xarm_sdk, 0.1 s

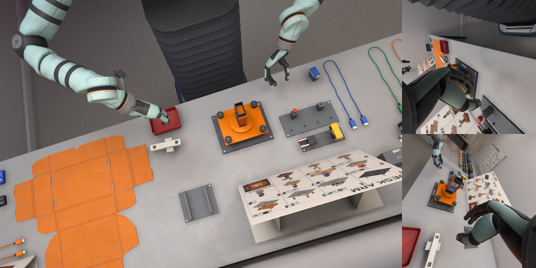R 426 -207 242, -1 0 -100, 54 84 0, 32, tips 13 17 105, 21 61 105, 5 62 105. L 352 216 92, 65 15 -75, 7 97 25, 30, tips 13 -18 105, 20 -60 105, 5 -61 106. Base. Camera 854 -46 1124, -36 -5 -93, 26 95 -15
right.set_servo_cartesian([426.2, -206.6, 241.8, -179.8, -0.2, 147.6])
right.set_gripper_position(334)
right.move_thumb(13.2, 17.2, 104.8)
right.move_index(20.6, 61.3, 105.3)
right.move_middle(5.1, 61.6, 105.3)
left.set_servo_cartesian([351.7, 215.6, 92.1, 161.5, 38.1, 164.3])
left.set_gripper_position(316)
left.move_thumb(12.6, -18.0, 104.6)
left.move_index(20.5, -60.4, 105.3)
left.move_middle(5.0, -60.7, 105.7)
base.move(0.0, 0.0, 0.0)

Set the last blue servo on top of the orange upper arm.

right.set_servo_cartesian([426.3, -206.3, 241.7, -179.8, -0.2, 147.6])
right.set_gripper_position(333)
right.move_thumb(13.1, 16.9, 104.8)
right.move_index(20.5, 60.6, 105.3)
right.move_middle(5.1, 61.5, 105.3)
left.set_servo_cartesian([348.2, 257.2, 89.8, 169.6, 26.9, 174.3])
left.set_gripper_position(311)
left.move_thumb(12.4, -17.7, 104.6)
left.move_index(20.4, -60.2, 106.0)
